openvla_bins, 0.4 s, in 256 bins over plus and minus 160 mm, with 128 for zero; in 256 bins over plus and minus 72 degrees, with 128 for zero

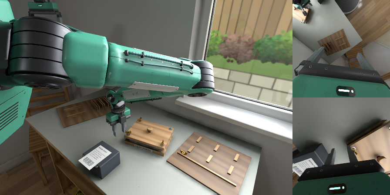R -136 174 831, -1 90 44, 74 -28 60, 39. L -472 -321 794, -2 90 44, -100 -1 -2, 110. Base. Camera 614, 1 -90 -45

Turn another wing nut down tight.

144 121 143 128 128 128 91 128 128 128 128 128 128 255 128 128 128
